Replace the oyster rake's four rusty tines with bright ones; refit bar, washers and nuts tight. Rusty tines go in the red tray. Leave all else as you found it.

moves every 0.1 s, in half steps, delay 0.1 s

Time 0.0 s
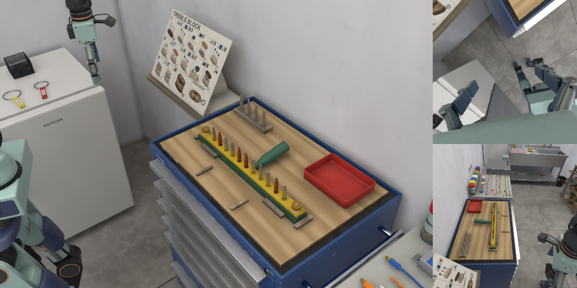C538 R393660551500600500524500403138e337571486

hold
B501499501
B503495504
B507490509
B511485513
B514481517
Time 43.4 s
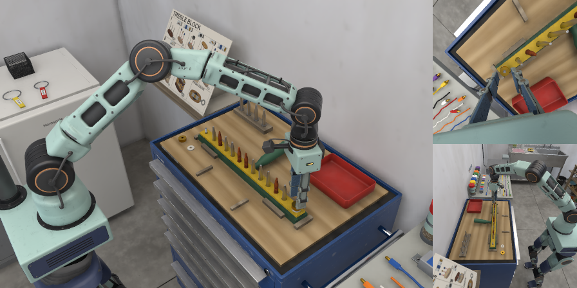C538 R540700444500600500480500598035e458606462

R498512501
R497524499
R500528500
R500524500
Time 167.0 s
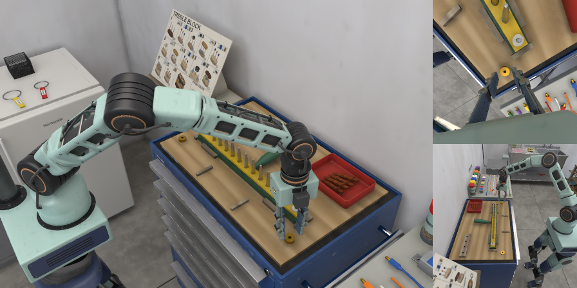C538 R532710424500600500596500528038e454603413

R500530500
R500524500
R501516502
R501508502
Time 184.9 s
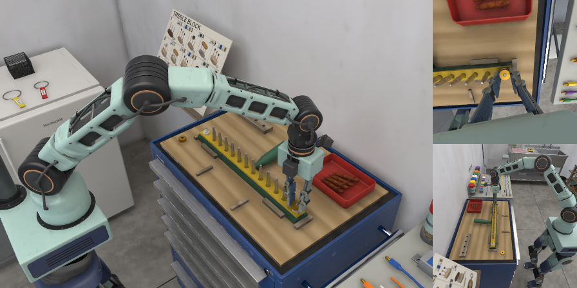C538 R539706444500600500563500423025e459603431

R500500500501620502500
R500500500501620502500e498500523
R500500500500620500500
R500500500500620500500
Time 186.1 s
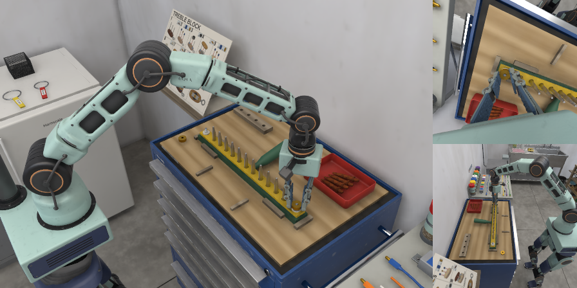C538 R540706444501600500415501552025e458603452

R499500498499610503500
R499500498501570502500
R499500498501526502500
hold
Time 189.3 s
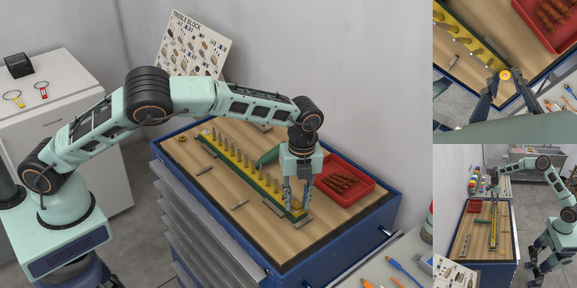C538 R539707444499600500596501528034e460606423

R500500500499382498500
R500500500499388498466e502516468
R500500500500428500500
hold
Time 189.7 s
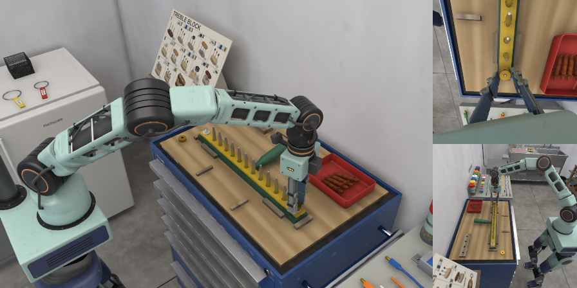C538 R539707445500600500551500586027e460609417

hold
hold
R499500498500500500500
R499500498500508500500
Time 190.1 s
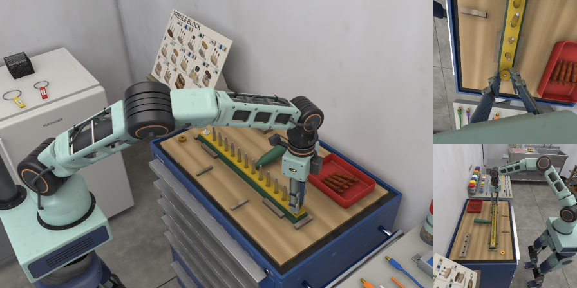C538 R539707445500600500550500586026e460609417

R499500498500550500500
R500500500500594500500
R500500500500616500500
R500500500500620500500
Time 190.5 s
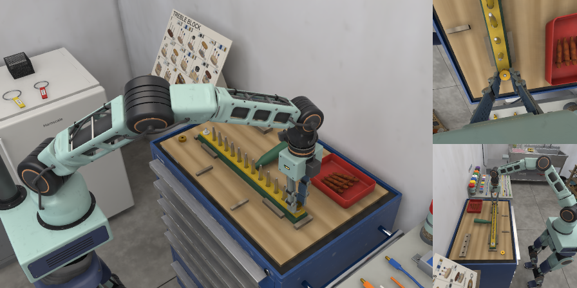C538 R539707445500600500584500555026e460608420

R499500498500620500500
R499500498501620502500
R499500498501620502500
R500500500500620500500
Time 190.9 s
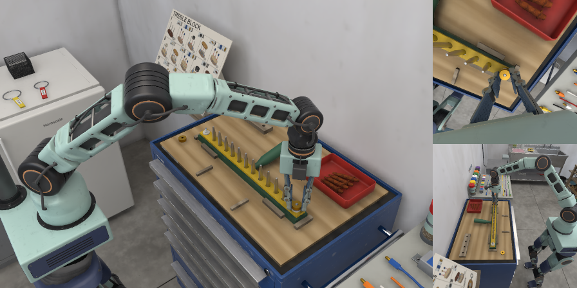C538 R539707444500600500591500458025e459604428

R500500500501620502500
R500500500501620502500e501496524
R500500500501622502500
R500500500501620502500
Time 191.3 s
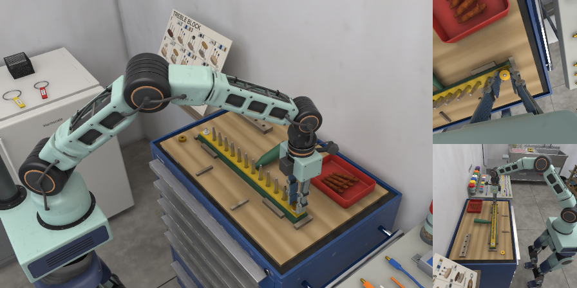C538 R539706444500600500535500406025e459603433

R500500500501620502500
R500500500501620502500
R500500500500620500500
R500500500500618500500
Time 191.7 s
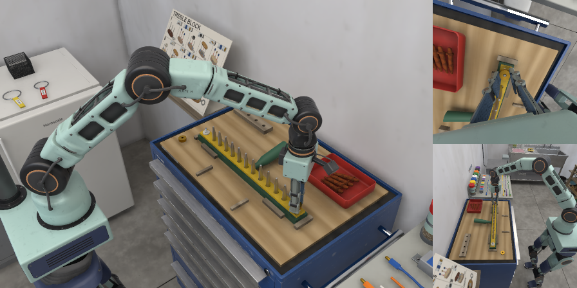C538 R540706444500600500448500414025e459602439

R499500498500620500500
R499500498501620502500
R499500498501620502500e501504524
R499500498499620503500
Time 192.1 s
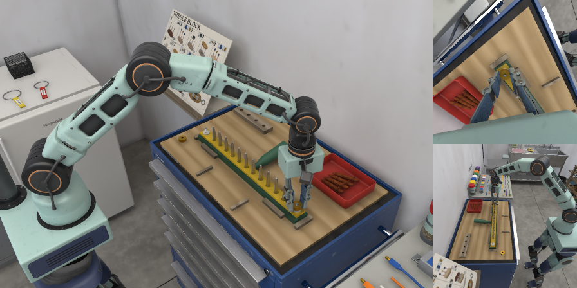C538 R540706444500600501401500487025e458602446

R499500498499620503500
R499500498499620503500
R499500498499618503500
R499500498499610503500
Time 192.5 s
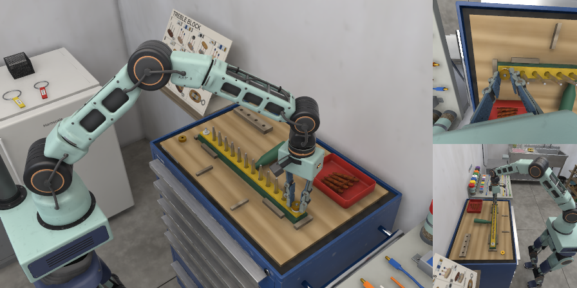C538 R540706444501600500428500569025e458603452

R499500498499570503500
hold
R497500499500504500500
hold
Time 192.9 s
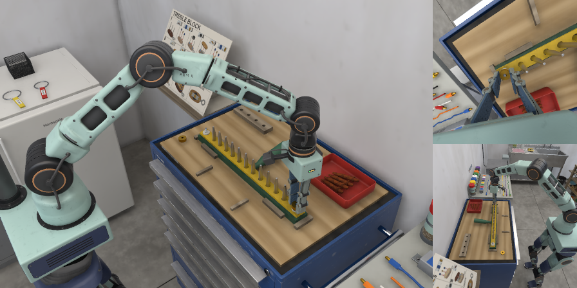C538 R540706444500600500463500593025e459605456

hold
R499500498501500502510
R499500498501500502509
hold
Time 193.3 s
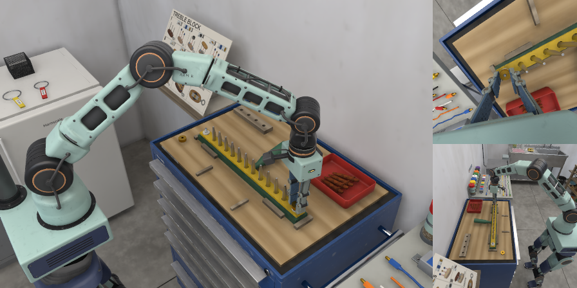C538 R540706443500600500464500593029e459605456

R499502503500498500500
R499502503500492500500
R500500500500456500500
R500498500499418498500
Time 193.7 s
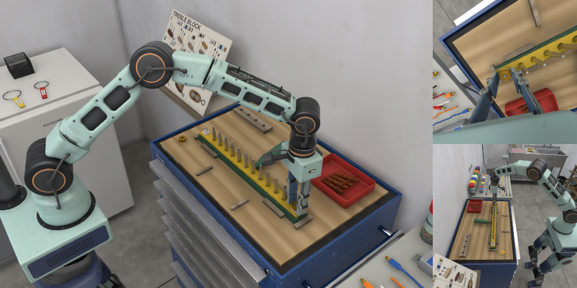C538 R540706444500600500451500587034e459605455

R500498500499398498500e498490470
R500500500500394500500
R502500499500394500500
R500500500502396499500
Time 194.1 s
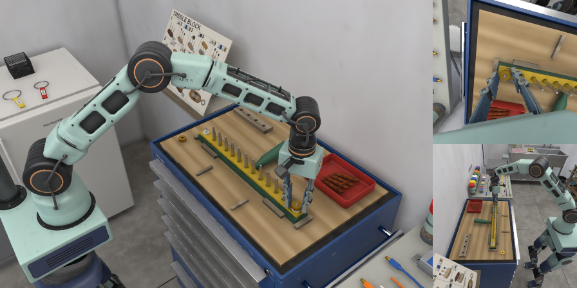C538 R540706444500600500407500537034e458603450

R498500501502396499500
R500500500500396500500
R500500500500396500500
R500500500500396500500
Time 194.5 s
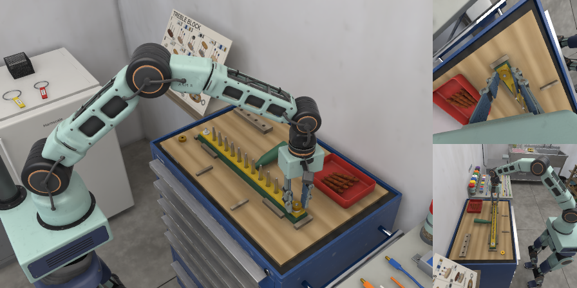C538 R540707444500600500412500452034e459603444

R500500500500396500500
R500500500500394500500
R500500500500396500500
R500500500502396499500e501500466
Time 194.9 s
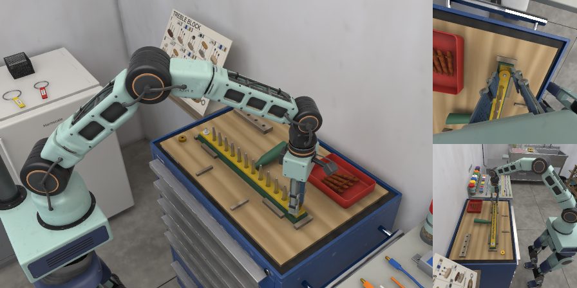C538 R540707444500600500472500404034e459603439

R500500500502396499500
R501500497499404498500
R500500500500440500500
R499500503500478500500
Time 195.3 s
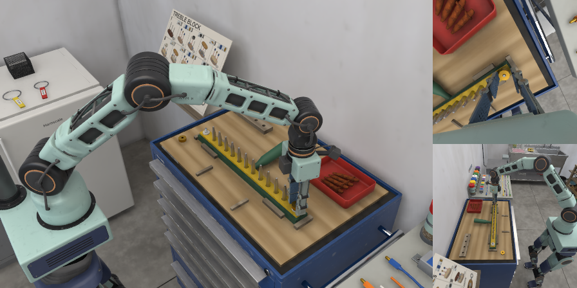C538 R540707444500600500533500406034e459603434

hold
R500500500500500500466
hold
hold
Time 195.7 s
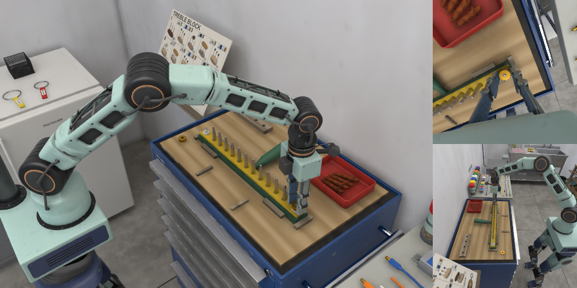C538 R539707444500600500537500407028e459603433

hold
hold
hold
R500500500500508500500
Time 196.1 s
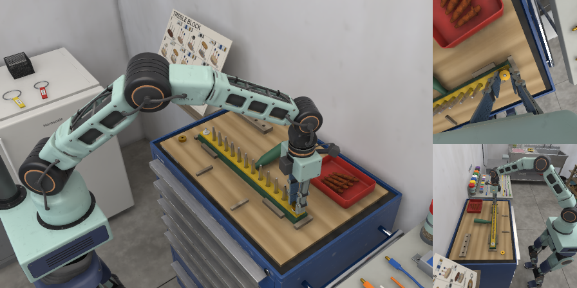C538 R539707444500600500537500407025e459603433

R500500500500544500500
R500500500500582500500
R500500500500602500500
R500500500501604502500
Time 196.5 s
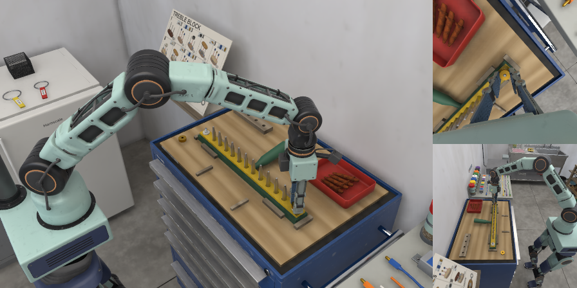C538 R539707444500600500487500401025e459602437

R500500500501604502500
R500500500500604500500
R500500500500606500500e499502521
R499500498500606500500
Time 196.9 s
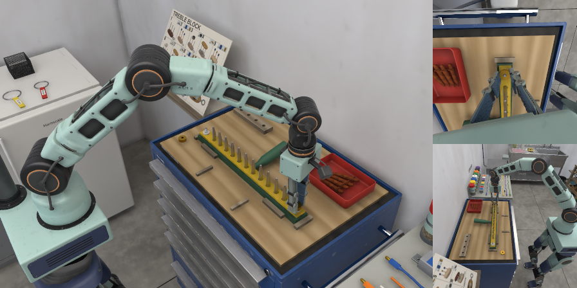C538 R540706444500600500421500439025e458602443

R499500498501604502500
R499500498501606502500
R499500498498606501500
R499502498498604501500
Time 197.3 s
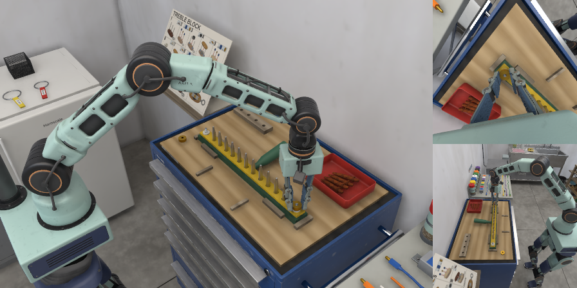C538 R540706444500600500400500504025e458603446

R499502498499604503500
R499502498499606503500
R499502498499606503500
R499502498499598503500
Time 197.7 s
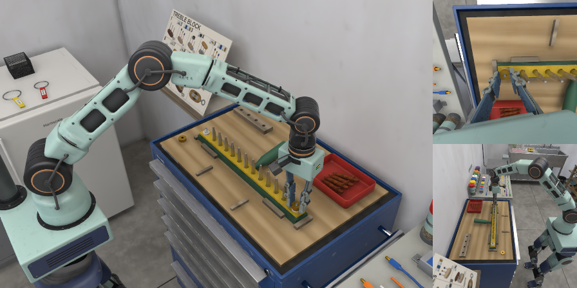C538 R540706444501600500432500573025e458604453

R499500498501560502500
R499500498500522500500
hold
hold
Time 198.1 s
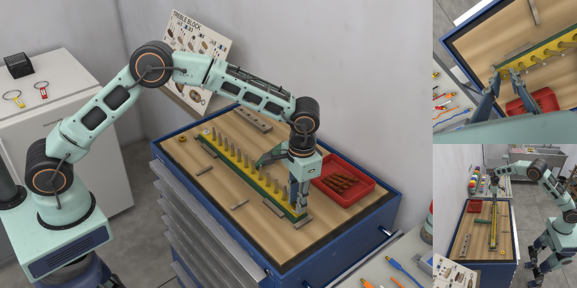C538 R540706444500600500463500593025e458605456

R499500498500500500510
R499500498500500500509
hold
hold
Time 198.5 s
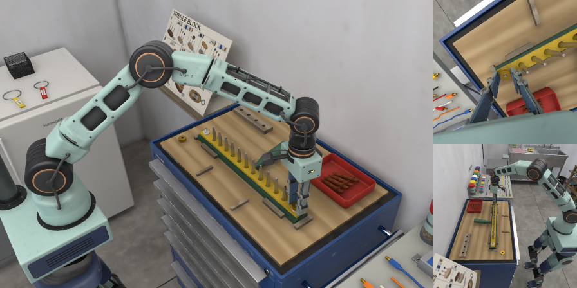C538 R540706443500600500464500593034e458605456

R501498502500496500500
R501488502500488500500
R498472501500476500500
R496450505500452500500
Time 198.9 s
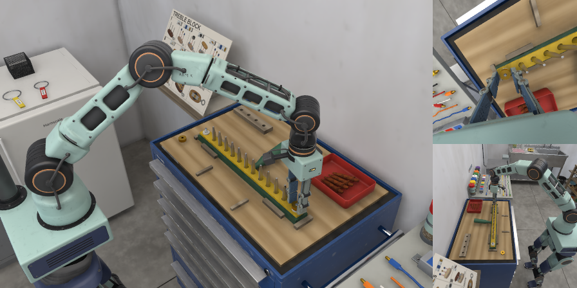C538 R540703444500600500455500589034e458604455

R491432509500430500504
R477434525500414500500e467458483
R459450543500406500500e456452489
R441472566500400500500
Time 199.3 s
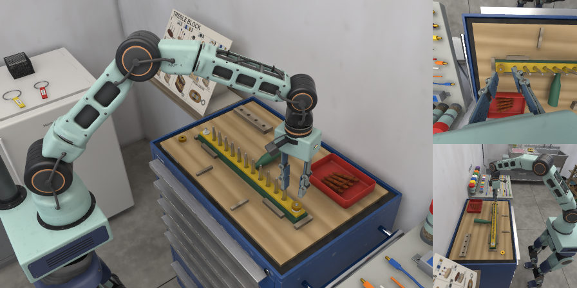C538 R535691449501600500412500548038e450595452

R429492581500400500500
R421500587498398501500
R419500588498398501500
R419500588501396502500
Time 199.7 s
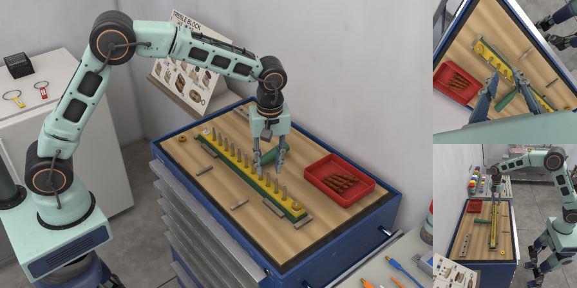C538 R518690467501600499403501474038e438586454

R419500588501396502500
R421500587500396500500
R420500590500396500500
R419500588499396503500
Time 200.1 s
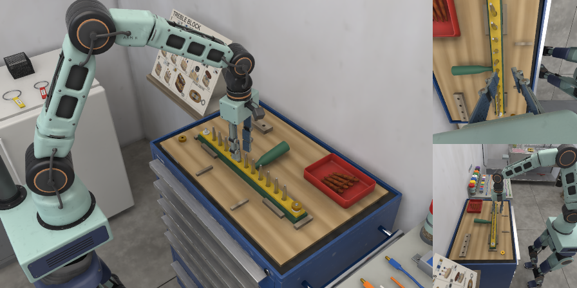C538 R503690484501600500442501418038e430581455

R419502588499396503500
R421502587501398502500
R421500587501398502500
R419498588500396500500
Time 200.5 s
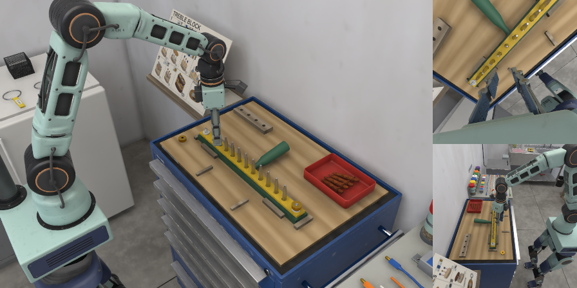C538 R483690505500600500526500403038e423578457

R419500588500396500500e496500509
R423502586501400502500
R427502582501404502500
R437510570500410500500
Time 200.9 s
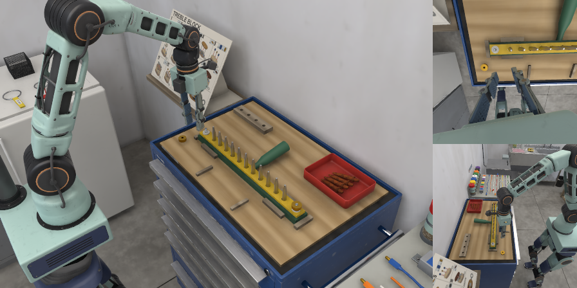C538 R466690523500600500585500447038e422579460

R445524559500410500500
R463546541501412502500
R476564528501412502500
R489568514501424502500
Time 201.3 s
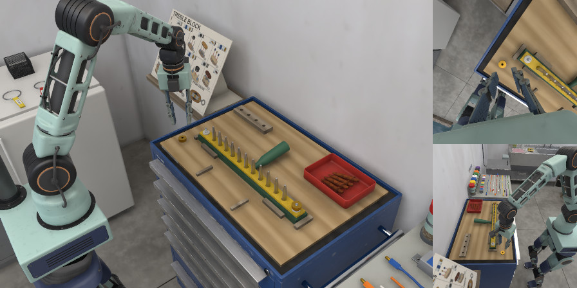C538 R458697533500600500600500504038e425581464

R495558507500440500500
R499542503502460499500
R498526501502476499500
R500512500500490500500
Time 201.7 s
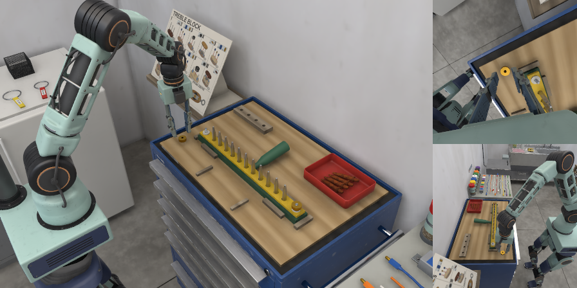C538 R456709534500600500590500544038e433587468

hold
hold
hold
R502508499
R502518499
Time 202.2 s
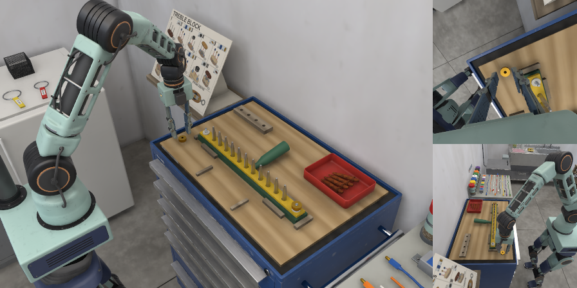C538 R456710534500600500589500545038e434587468

R502526499
R500526500
R500522500
R499516498
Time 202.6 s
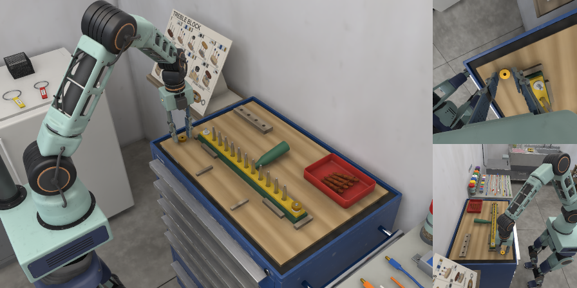C538 R457715534500600500589500545038e436589470

R499510498
hold
R500502500500500500462
hold
hold
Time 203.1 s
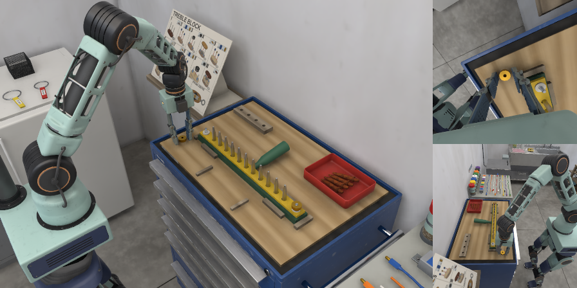C538 R457716534500600500589500545038e436589470

hold
hold
hold
hold
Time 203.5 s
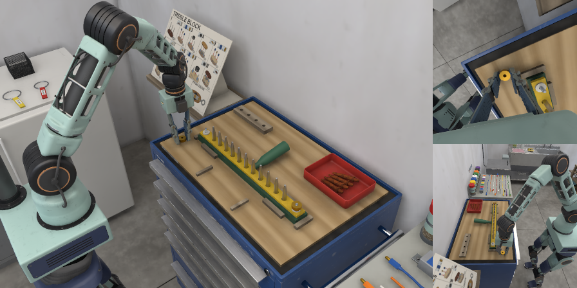C538 R457716534500600500589500545027e436589470

hold
hold
hold
R500492500500488500500
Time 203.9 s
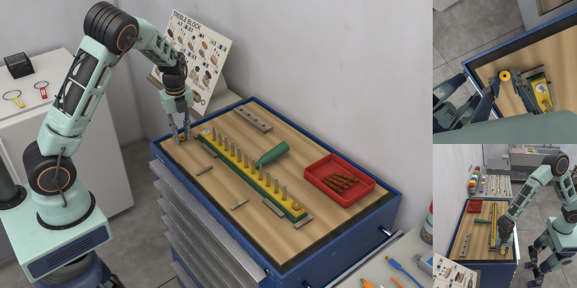C538 R457716534500600500589500545026e436589470

R500480500500474500500
R502462499500452500500
R504446498500432500500
R513438500500412500500
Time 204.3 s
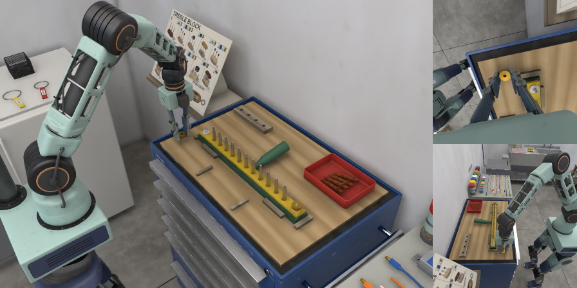C538 R457709534500600500569500572026e436587466

R524440499500402500500
R541456497500398500500e534514465
R555472499499398498500e548526471
R567488499499402498500
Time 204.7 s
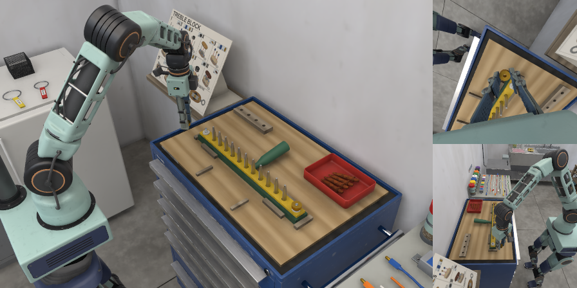C538 R465699534500600500501500600026e442590458

R567502499500408500500
R553512498500424500500
R535514498499440498500
R518514500501458497500
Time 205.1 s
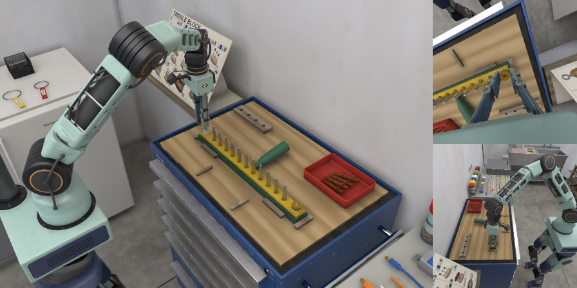C538 R476700533499600500450500586026e451596456

R507512501500476500500
R502506499500490500500
hold
R498500501
